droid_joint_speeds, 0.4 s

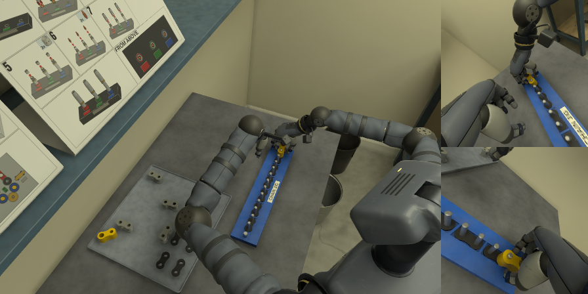R joints 75 51 -83 85 85 -47 -4, 629 -236 41, 0 3 -100, 80 59 1, 19, tips 15 23 125, 15 71 125, 6 44 73, -10 39 65, -22 39 59. L joints 78 10 -66 81 67 -73 12, 580 -89 163, 0 1 -100, -59 81 0, 15, tips 15 -25 124, 15 -68 125, 6 -43 73, -10 -40 65, -21 -39 59. Torso joints 679. Base. Camera -40 450 1056, 58 -35 -74, -51 -86 1

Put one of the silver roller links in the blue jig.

[0.14, 0.01, 0.06, 0.11, -0.01, -0.18, 0.14, 0.80, 0.000, 0.000, 0.000, 0.000, 0.000, 0.000, 0.000, -0.003, 0.001, 0.000, 0.002, 0.002, 0.000, 0.000, 0.000, -0.06, 0.25, 0.07, 0.16, 0.06, -0.02, -0.08, 0.83, 0.000, 0.007, 0.000, 0.000, -0.008, 0.000, 0.000, 0.000, 0.000, 0.000, 0.000, 0.003, 0.000, 0.000, 0.002, 0.000, 0.000, 0.000, 0.000]
